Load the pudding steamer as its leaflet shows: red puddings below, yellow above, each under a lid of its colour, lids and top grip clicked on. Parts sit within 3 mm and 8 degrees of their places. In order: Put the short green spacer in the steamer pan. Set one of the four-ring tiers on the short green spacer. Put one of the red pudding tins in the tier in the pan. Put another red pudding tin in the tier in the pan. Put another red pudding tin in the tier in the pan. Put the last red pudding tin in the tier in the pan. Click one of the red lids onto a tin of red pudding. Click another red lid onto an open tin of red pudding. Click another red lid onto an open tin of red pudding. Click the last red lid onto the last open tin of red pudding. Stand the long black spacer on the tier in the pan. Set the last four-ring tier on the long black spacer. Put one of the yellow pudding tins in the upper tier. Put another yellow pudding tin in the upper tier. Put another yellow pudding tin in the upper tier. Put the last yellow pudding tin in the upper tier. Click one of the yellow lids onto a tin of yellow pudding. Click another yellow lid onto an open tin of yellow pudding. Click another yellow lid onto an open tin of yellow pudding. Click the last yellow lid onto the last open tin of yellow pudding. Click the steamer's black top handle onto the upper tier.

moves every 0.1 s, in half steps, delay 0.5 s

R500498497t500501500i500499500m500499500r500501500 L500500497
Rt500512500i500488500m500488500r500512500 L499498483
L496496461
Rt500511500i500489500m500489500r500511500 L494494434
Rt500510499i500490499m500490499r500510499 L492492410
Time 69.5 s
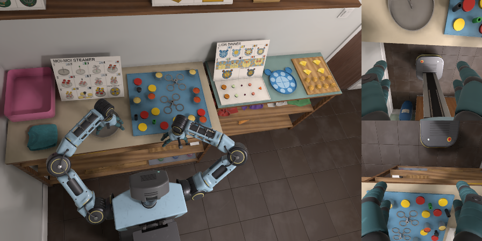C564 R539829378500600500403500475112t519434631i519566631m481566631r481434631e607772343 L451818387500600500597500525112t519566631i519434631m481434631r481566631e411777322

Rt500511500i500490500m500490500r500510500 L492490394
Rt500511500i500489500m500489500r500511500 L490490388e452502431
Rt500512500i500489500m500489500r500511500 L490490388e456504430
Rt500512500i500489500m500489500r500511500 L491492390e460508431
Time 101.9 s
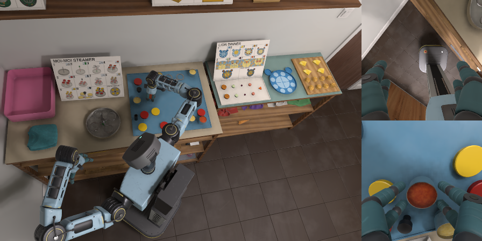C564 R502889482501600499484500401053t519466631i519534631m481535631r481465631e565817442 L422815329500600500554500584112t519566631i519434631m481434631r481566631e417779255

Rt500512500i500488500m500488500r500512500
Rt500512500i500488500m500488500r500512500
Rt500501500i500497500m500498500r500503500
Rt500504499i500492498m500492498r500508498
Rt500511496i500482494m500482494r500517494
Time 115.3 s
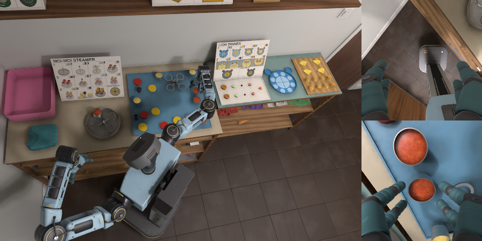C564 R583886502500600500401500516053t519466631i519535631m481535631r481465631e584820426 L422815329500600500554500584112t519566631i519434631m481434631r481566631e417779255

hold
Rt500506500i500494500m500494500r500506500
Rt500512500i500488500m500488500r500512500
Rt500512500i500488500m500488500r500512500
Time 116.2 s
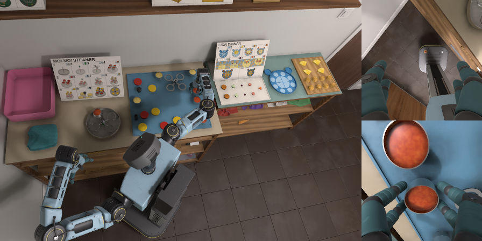C564 R583891502500600500401500516040t519473631i519529631m481528632r481472631e584820427 L422815329500600500554500584112t519566631i519434631m481434631r481566631e417779255

R483436489499494498500t499509497i500486496m500487496r500513496
R450418474500486500500m500487496e521492475
R417418457500476500500t499510497i500484495m500484495r500515495e526496465
R387440443500466500500t499512497i500481494m500481494r500518494
R368468433500460500500t500514496i500479493m500479493r500520493
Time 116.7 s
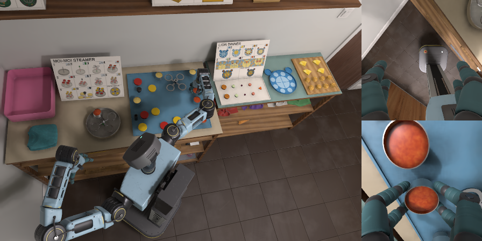C564 R583891502500600500401500516035t519475630i519526630m481525631r481475630e584820426 L422815329500600500554500584112t519566631i519434631m481434631r481566631e417779255

R359488428498458501500
R353496425498458501500
R355496424497456503500e490502513
R352498423497456503500e482502525
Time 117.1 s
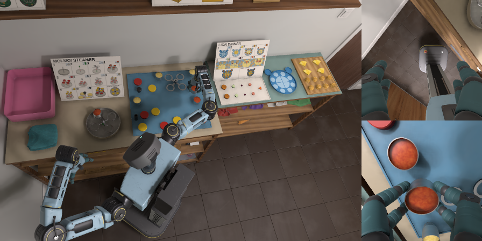C564 R574878497500600500400500507036t519474630i519526630m481525631r481475630e588819421 L422815329500600500554500584112t519566631i519434631m481434631r481566631e417779255

R353496425497456503500e474504535
R353496425498456501500e465498545
R353496425498456501500e456496553
R352498423498456501500e442496562
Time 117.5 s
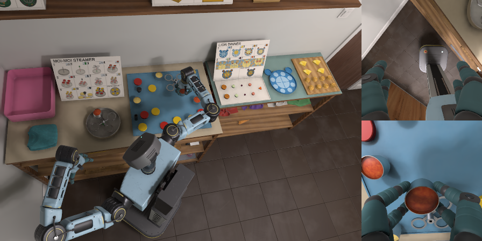C564 R550876486501600501402501482035t519475630i519526630m481525631r481475630e589818420 L422815329500600500554500584112t519566631i519434631m481434631r481566631e417779255

R352498423498456501500
R352496423500456503500
R353496425500456503500
R355496424498456504500
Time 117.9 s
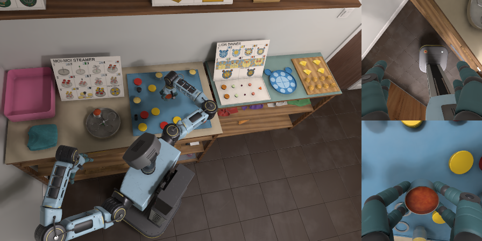C564 R525875473501600501409501458035t519475630i519526630m481525631r481475630e583818427 L422815329500600500554500584112t519566631i519434631m481434631r481566631e417779255

R355494424498456501500
R356484425498456501500e368490551
R368454431498460501500e372480537 Le500496500
R383418439500466503500e382470524
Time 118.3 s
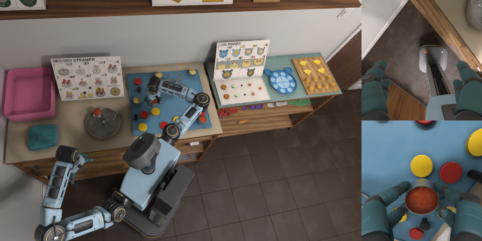C564 R499875461501600501423502436035t519475630i519526630m481525631r481475630e570817439 L422815329500600500554500584112t519566631i519434631m481434631r481566631e417779255

R398388444500470503500e393460512
R406376451500472503500
R406378451498472501500
R401392448500470500500
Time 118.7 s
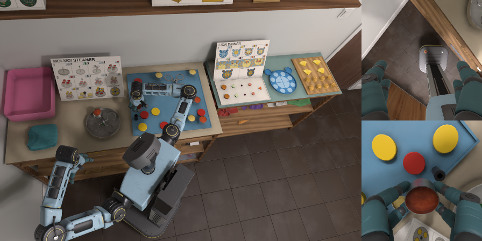C564 R475874449501600500442501418035t519475630i519526630m481525631r481475630e548815449 L422815329500600500554500584112t519566631i519434631m481434631r481566631e417779255

R384430440500464500500
R370472432501460502500
R361506429500458503500e361488450
R361520429500460503500e366496437
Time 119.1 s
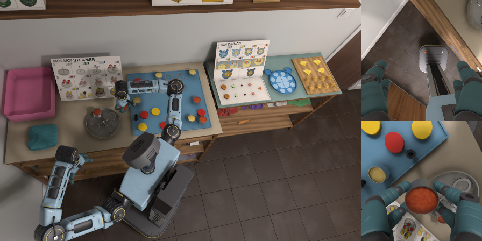C564 R457856440501600500458500409035t519475630i519526630m481525631r481475630e530808450 L422815329500600500554500584112t519566631i519434631m481434631r481566631e417779255

R379522437500464503500e385502435
R404518448501470504500e407504440
R442512468501480504500
R474506485
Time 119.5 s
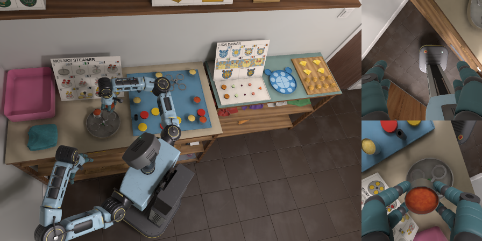C564 R436845429501600500478500402035t519475630i519526630m481525631r481475630e506803444 L422815329500600500554500584112t519566631i519434631m481434631r481566631e417779255

hold
hold
hold
hold
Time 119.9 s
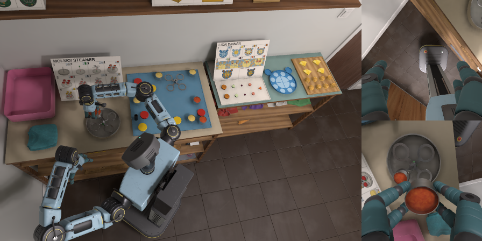C564 R416848419501600500499500400035t519475630i519526630m481525631r481475630e489803433 L422815329500600500554500584112t519566631i519434631m481434631r481566631e417779255

hold
hold
R504498502
hold
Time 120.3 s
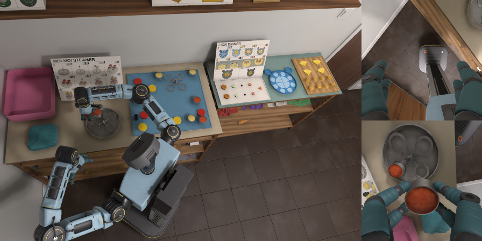C564 R414849418500600500502500400035t519475630i519526630m481525631r481475630e488804433 L422815329500600500554500584112t519566631i519434631m481434631r481566631e417779255

Rt499513497i501479493m501479493r501520494
Ri501479493m501479493r501520494
Ri501479493m501479493r501520494
Ri501479493m501479493r501520493
R503520500i501479493m501479493r501520493
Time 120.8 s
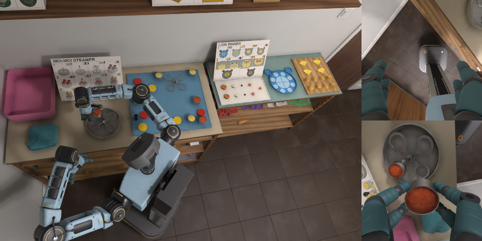C564 R414849418500600500501500400035t519475630i519526630m481525631r481475630e489804433 L422815329500600500554500584112t519566631i519434631m481434631r481566631e417779255

R503556500i501479493m501479493r501520493
R504592499i501479493m501479493r501520493
R503616497i501479493m501479493r501520493
R504620499i501479493m501479493r501520493e495550504
R504612499i501479493m501479493r501520493e496546501
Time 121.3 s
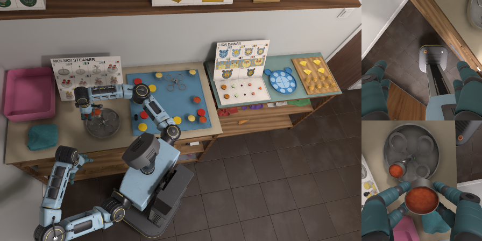C564 R414849418500600500501500400035t519475630i519526630m481525631r481475630e489804433 L422815329500600500554500584112t519566631i519434631m481434631r481566631e417779255

R504592499i501479493m501479493r501520493e496538498
R503570500i501479493m501479493r501520493e495530497
R502542499i502479493m502479493r502520493
R503522500i502479493m502479493r502520493
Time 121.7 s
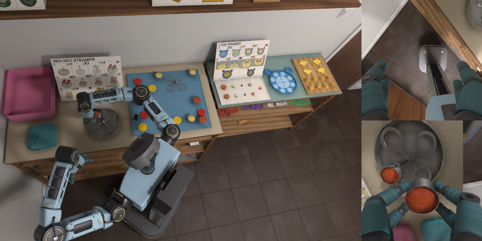C564 R414867418500600500501500400035t519475630i519526630m481525631r481475630e489812435 L422815329500600500554500584112t519566631i519434631m481434631r481566631e417779255

Ri502479493m502479493r502520493
Ri502479493m502479493r502520493
Ri502479493m502479493r502520493
R502498499i502479493m502479493r502520493
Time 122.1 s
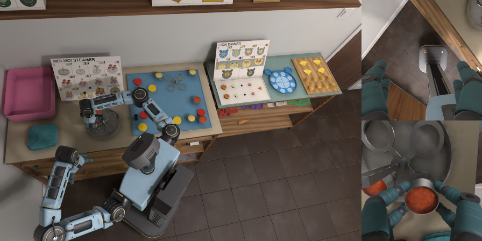C564 R414881418500600500501500400035t519475630i519526630m481525631r481475630e489817434 L422815329500600500554500584112t519566631i519434631m481434631r481566631e417779255

Ri502479493m502479493r502520493
Ri502479493m502479493r502520493
Ri502479493m502479493r502520493
R502496499i502479493m502479493r502520493
Ri502479493m502479493r502520493
Ri502479493m502479493r502520493
Ri502479493m502479493r502520493
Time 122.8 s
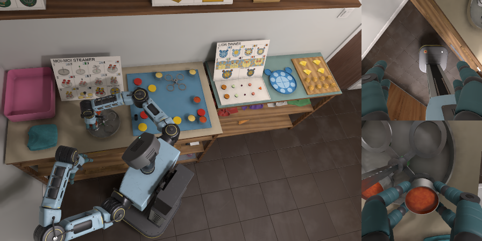C564 R414882418500600500501500400035t519475630i519526630m481525631r481475630e489818435 L422815329500600500554500584112t519566631i519434631m481434631r481566631e417779255

Ri502479493m502479493r502520493
R504500499i502479493m502479493r502520493
R504504499i502479493m502479493r502520493
R504508499i502479493m502479493r502520493
R503512500i502479493m502479493r502520493
R503512500i502479493m502479493r502520493
R503512500i502479493m502479493r502520493
R502512499i502479493m502479493r502520493
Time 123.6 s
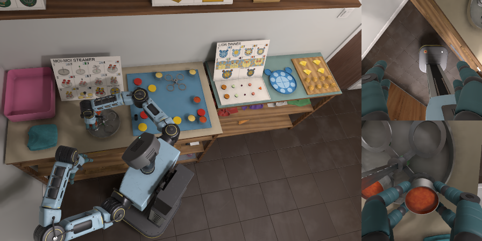C564 R414882418500600500501500400035t519475630i519526630m481525631r481475630e489818435 L422815329500600500554500584112t519566631i519434631m481434631r481566631e417779255

R502512499i502479493m502479493r502520493
R502512499i502479493m502479493r502520493
R503510500i502479493m502479493r502520493
R503506500i502479493m502479493r502520493
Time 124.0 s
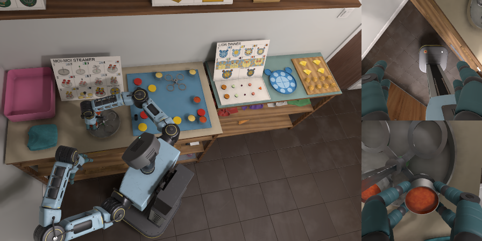C564 R414884418500600500501500400035t519475630i519526630m481525631r481475630e489819434 L422815329500600500554500584112t519566631i519434631m481434631r481566631e417779255

Ri502479493m502479493r502520493
Ri502479493m502479493r502520493
Ri502479493m502479493r502520493
Ri502479493m502479493r502520493
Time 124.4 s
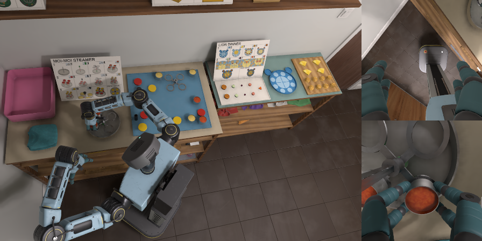C564 R414887418500600500501500400035t519475630i519526630m481525631r481475630e488820434 L422815329500600500554500584112t519566631i519434631m481434631r481566631e417779255

R503502500t499508498i501487496m501487496r501512496
Rt500501500i500498500m500498500r500502500
Rt500498500i500502500m500502500r500498500
Rt500496500i500504500m500503500r500496500
Rt500493500i500507500m500507500r500492500
Rt500492500i500507500m500508500r500492500
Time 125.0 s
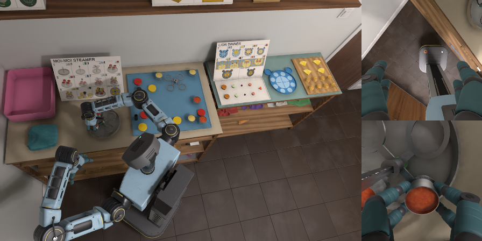C564 R414887418500600500501500400035t519475630i519526630m481525631r481475630e488820434 L422815329500600500554500584112t519566631i519434631m481434631r481566631e417779255

Rt500495500i500505500m500506500
Rt499498501i500502501m500503500
R502486499r500499501
R504456499
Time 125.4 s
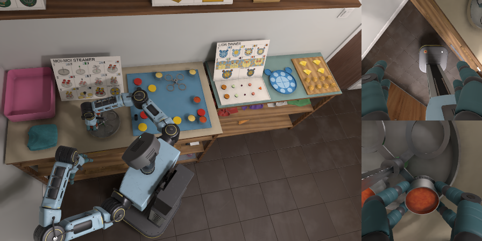C564 R414888418500600500501500400042t519471630i519529631m481528631r481472630e488821434 L422815329500600500554500584112t519566631i519434631m481434631r481566631e417779255

R506418500500502500500
R508380501
R510354502e501436502
R511340501502502499500e502426496
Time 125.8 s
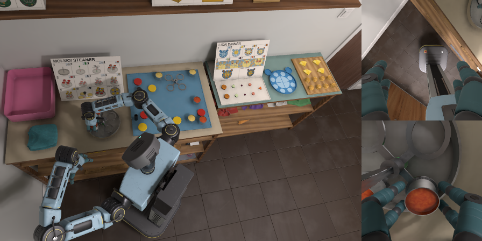C564 R414888418500600500501500400053t519465631i519535631m481535631r481466630e488820434 L422815329500600500554500584112t519566631i519434631m481434631r481566631e417779255

R521344506500506497500
R547362515499512498500
R579396528499520498500
R611450542499528498500
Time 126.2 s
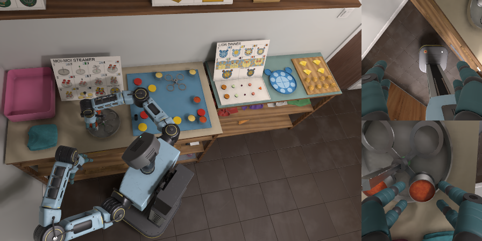C564 R415873418500600500500500400053t518466631i519535631m481535631r481465631e490813436 L422815329500600500554500584112t519566631i519434631m481434631r481566631e417779255

R635496551499534498500e620502559
R649524555499538498500
R651532556500540497500
R653532554500540497500
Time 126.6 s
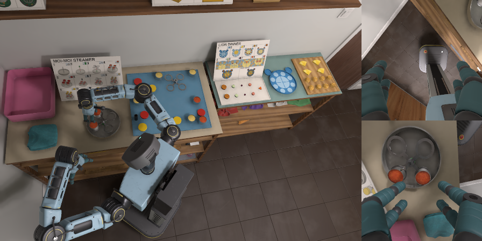C564 R419848420500600500496500400053t518466631i519535631m481535631r481465631e496803438 L422815329500600500554500584112t519566631i519434631m481434631r481566631e417779255

R653532554499540496500
R653532554497540497500
R653534554497540497500
R652534553500540497500
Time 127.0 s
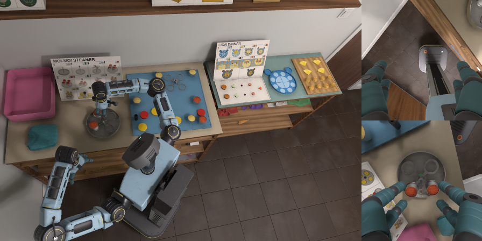C564 R441846428499600500476500403053t518466631i519535631m481535631r481465631e519805448 L422815329500600500554500584112t519566631i519434631m481434631r481566631e417779255

R652534553500540497500
R652532553499540496500
R652532553499540496500
R650532554500540497500e617530412
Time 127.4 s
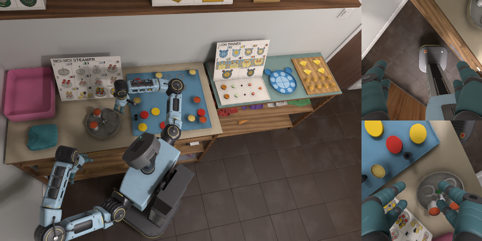C564 R467852438499600500454500411053t518466631i519535631m481535631r481465631e546811449 L422815329500600500554500584112t519566631i519434631m481434631r481566631e417779255

R650532554500540497500e606532405
R652532553500540497500e591530403
R652534553500540497500e576520404
R652534553500540497500e562518409
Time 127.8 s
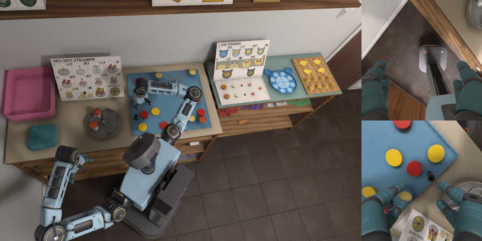C564 R493857448499600500435499424053t518466631i519535631m481535631r481465631e571816438 L422815329500600500554500584112t519566631i519434631m481434631r481566631e417779255

R652534553500540497500
R652532553500540497500
R652534553500540497500
R652532553502540499500e518508456
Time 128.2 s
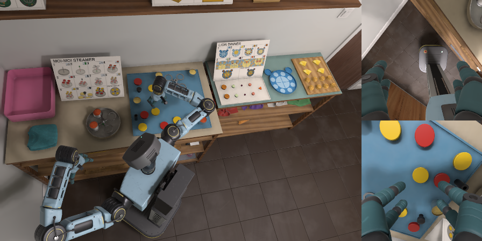C564 R518863457499600500419499442053t518466631i519535631m481535631r481465631e588821422 L422815329500600500554500584112t519566631i519434631m481434631r481566631e417779255

R653532551503540497500e511510470
R653532551503540497500
R646530549502538496500
R625526543500532497500
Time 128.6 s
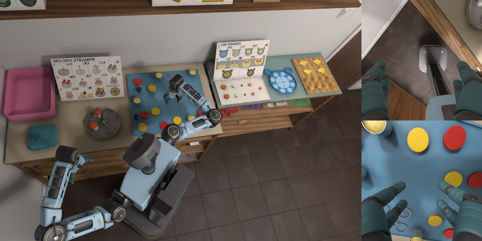C564 R544869467499600499407499462053t518466631i519535631m481535631r481465631e595822409 L422815329500600500554500584112t519566631i519434631m481434631r481566631e417779255

R595520532500524497500
R557510518503514497500
hold
hold
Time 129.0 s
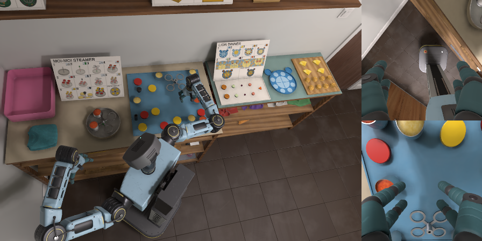C564 R569875477499600500401499485053t518466631i519535631m481535631r481465631e596823405 L422815329500600500554500584112t519566631i519434631m481434631r481566631e417779255

hold
R500500497
R500506497
R499522498
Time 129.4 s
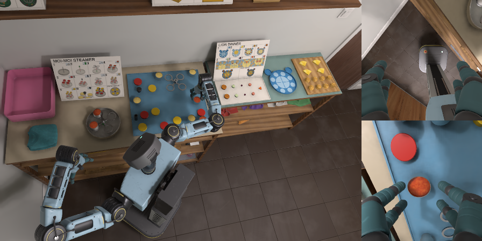C564 R584878482499600500400499498053t518466631i519535631m481535631r481465631e596823407 L423815329500600500554500584112t519566631i519434631m481434631r481566631e417779255

R499538498
R500552500e497516503
R500554497e497518503
R500546497e497516503
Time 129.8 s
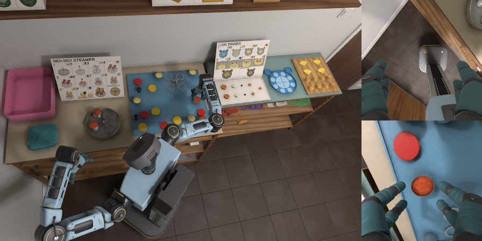C564 R585878482500600500400500499053t518466631i519535631m481535631r481465631e596823406 L422815329500600500554500584112t519566631i519434631m481434631r481566631e417779255

R500532497e498508501
Re498506501
hold
hold
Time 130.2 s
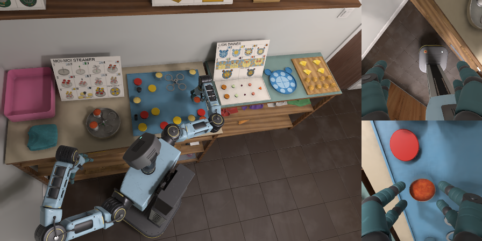C564 R585885482500600500400500499053t518466631i519535631m481535631r481465631e596825407 L422815329500600500554500584112t519566631i519434631m481434631r481566631e417779255

hold
hold
hold
hold
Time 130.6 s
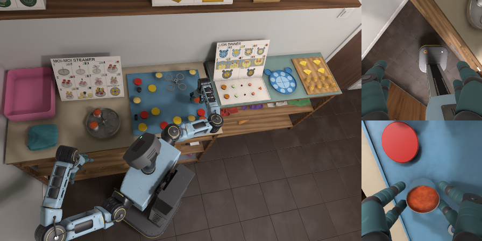C564 R585891482500600500400500499053t518466631i519535631m481535631r481465631e595826407 L422815329500600500554500584112t519566631i519434631m481434631r481566631e417779255

R497498497
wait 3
Rt500504500i500496500m500496500r500504500
Rt500512500i500488500m500488500r500512500
Rt500512500r500512500
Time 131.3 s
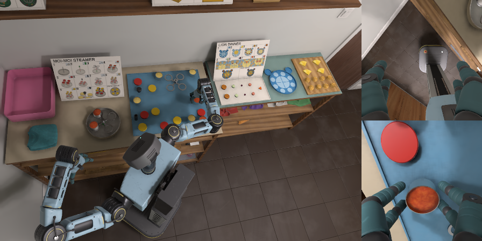C564 R584891482500600500400500499053t518466631i519535631m481535631r481465631e595827407 L422815329500600500554500584112t519566631i519434631m481434631r481566631e417779255

Rt500505500i500495500m500495500r500505500
Rt500504498i500492497m500492498r500508497
Rt500510496i500483494m500482495r500517494
R500496497t500516494i500475491m500475491r500525491
R493472495r500523492
R485440492t500514496i500477492
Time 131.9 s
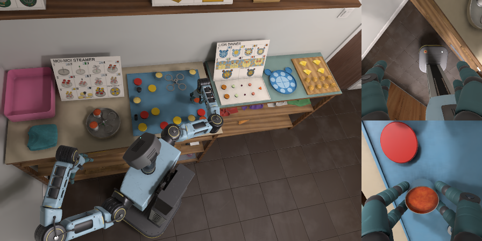C564 R584891482500600500400500499037t518474632i519527632m481528631r481473632e595827407 L422815329500600500554500584112t519566631i519434631m481434631r481566631e417779255

R455418481
R420414470
R386436458e502494499
R364466450e496502508
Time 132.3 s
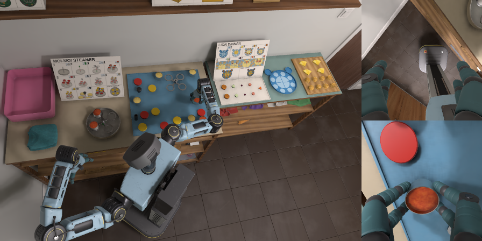C564 R584890482500600500400500499033t519476630i519525631m481526631r481475631e596826407 L422815329500600500554500584112t519566631i519434631m481434631r481566631e417779255

R351488445e493506516
R346496441e489502527
R345498440e482502541
R345496437e475496555
